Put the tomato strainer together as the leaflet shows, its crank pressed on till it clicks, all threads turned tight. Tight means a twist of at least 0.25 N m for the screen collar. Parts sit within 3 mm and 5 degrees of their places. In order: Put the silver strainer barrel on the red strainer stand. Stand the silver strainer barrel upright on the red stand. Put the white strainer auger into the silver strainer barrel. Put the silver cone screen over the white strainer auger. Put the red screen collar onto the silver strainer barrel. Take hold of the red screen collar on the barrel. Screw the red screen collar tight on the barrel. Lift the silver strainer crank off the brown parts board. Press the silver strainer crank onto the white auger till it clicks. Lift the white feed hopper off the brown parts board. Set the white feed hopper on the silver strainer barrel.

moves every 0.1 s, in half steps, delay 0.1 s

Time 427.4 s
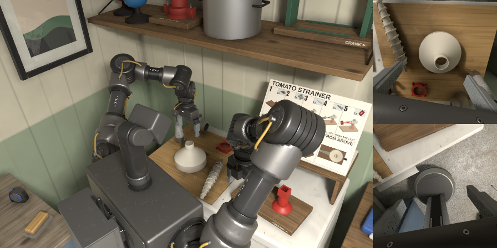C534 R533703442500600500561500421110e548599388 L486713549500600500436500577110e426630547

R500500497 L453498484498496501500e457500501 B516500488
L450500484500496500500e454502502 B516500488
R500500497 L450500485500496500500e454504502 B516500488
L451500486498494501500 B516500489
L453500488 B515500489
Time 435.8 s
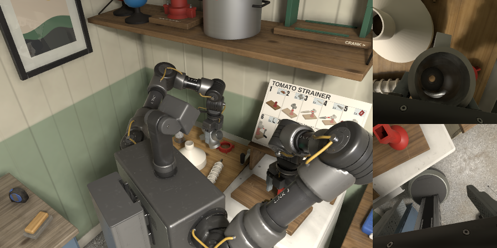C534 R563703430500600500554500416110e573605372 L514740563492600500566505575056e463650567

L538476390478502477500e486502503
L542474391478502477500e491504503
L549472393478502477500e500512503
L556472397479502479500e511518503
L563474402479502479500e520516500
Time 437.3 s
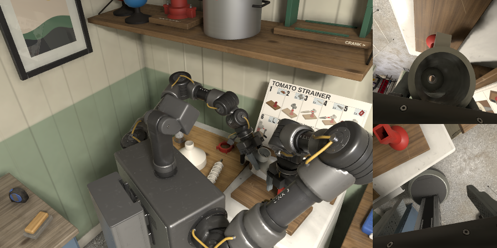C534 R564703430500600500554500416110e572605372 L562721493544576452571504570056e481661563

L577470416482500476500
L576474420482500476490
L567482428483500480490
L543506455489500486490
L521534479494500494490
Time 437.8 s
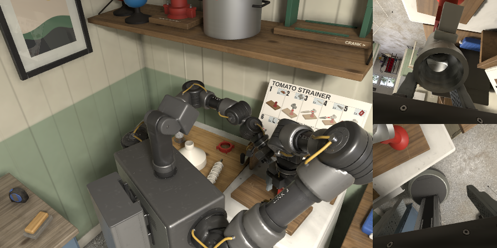C534 R563703430500600500554500416110e572605372 L582713471558556440572500569048e495669556

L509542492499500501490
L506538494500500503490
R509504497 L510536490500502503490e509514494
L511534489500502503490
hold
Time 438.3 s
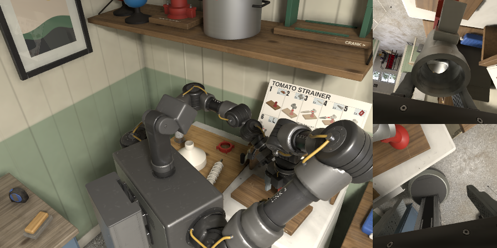C534 R562703430500600500554500416110e573605372 L582714471559554440572499570051e496671555

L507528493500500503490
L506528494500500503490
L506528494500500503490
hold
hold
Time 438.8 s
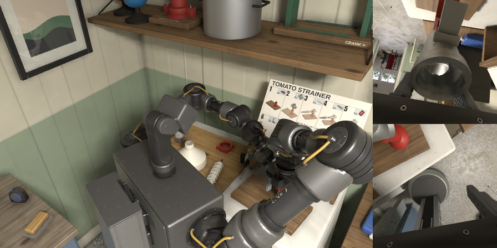C534 R563703429500600500554500416110e572605372 L582715470559554440572499570054e497672555

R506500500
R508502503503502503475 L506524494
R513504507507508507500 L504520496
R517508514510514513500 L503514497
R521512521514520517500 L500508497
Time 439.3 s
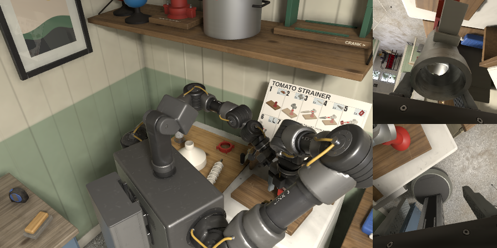C534 R564703431497600503550504414089e574606371 L582715470559554440572499570054e496672555

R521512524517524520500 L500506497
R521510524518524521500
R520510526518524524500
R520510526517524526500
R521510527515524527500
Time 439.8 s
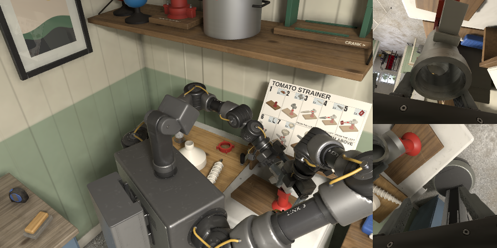C534 R569706437480596520528525408085e584617363 L582715470559554440572499570053e496671555

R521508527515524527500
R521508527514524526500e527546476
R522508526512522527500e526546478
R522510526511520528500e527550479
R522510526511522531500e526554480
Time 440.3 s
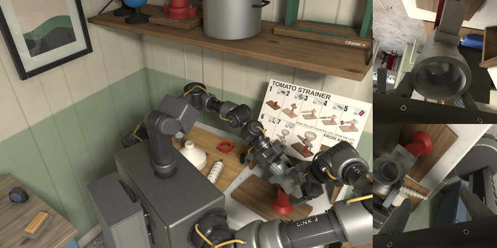C534 R575708444463585537500540408085e592630356 L582715470559554440572500570053e496671555

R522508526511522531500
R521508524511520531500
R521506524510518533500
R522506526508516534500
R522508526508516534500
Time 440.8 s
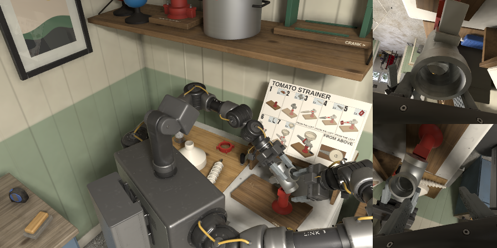C534 R580710451449568552472544414085e599644352 L582715470558554440572500570053e496671555

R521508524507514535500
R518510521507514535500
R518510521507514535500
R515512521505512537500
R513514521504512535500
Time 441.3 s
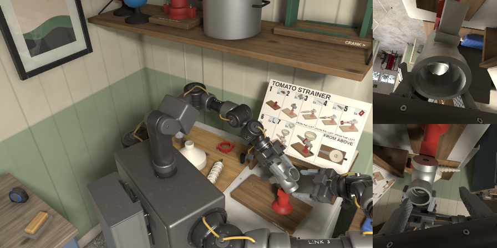C534 R586713457437547562448535422085e603660352 L582715470558554440572500570053e496671555

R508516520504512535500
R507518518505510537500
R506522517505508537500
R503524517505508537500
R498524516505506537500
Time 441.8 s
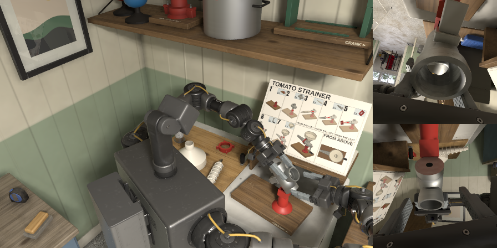C534 R587717462432525569434520427085e605678354 L582715470558554440572500570053e496671555

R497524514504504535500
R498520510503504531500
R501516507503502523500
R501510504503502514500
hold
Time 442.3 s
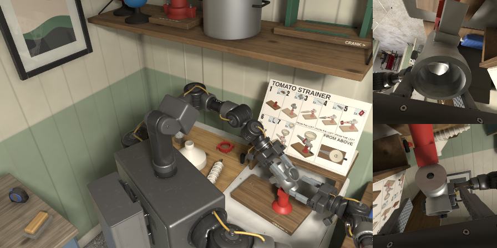C534 R587723465430502572428501430085e604695356 L582715470559554440572500570053e496671555

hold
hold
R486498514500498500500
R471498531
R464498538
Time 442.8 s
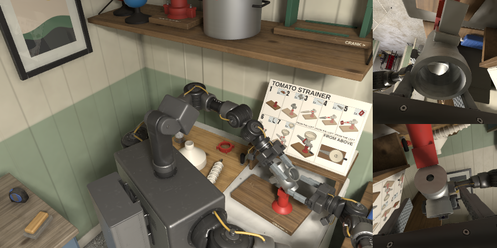C534 R586723467430501572428500430085e603697357 L582715470559554440572500570053e496671555

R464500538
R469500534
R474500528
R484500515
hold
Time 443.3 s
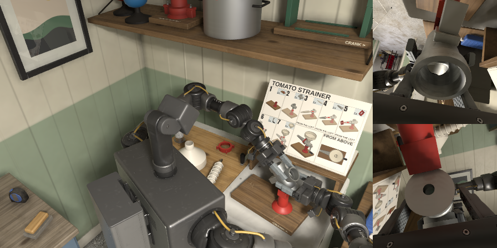C534 R577722476430501571429500430085e604699364 L582715470559554440572500570053e496671555

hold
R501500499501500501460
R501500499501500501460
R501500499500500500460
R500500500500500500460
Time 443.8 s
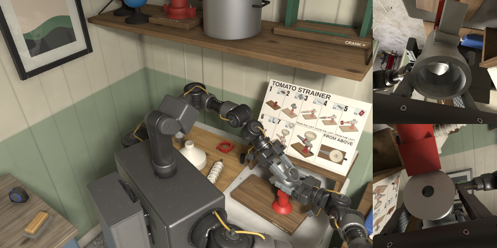C534 R577722477430500571429500430074e604699364 L582715470559554440572500570053e496671555

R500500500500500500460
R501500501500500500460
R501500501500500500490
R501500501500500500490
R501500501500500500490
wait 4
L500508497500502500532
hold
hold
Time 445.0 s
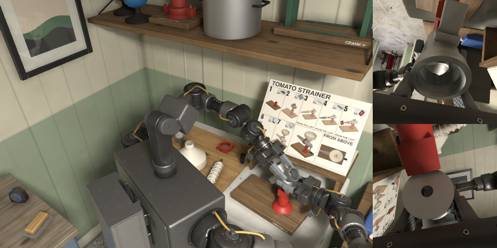C534 R577722476430500571429500430056e604699364 L582715470559554440572499569054e496671555

R501500501500500500500
hold
hold
hold
hold
L489488514
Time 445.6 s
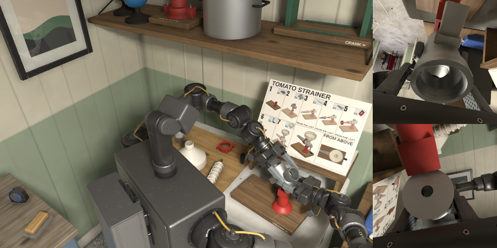C534 R577722477430501571429500430056e604699364 L582716470558554439572499569085e496672555

L473474529
L459462543
L450456552501500501481e437464533
L444464549507504501500e437462531
L442478543516510502500e443458522
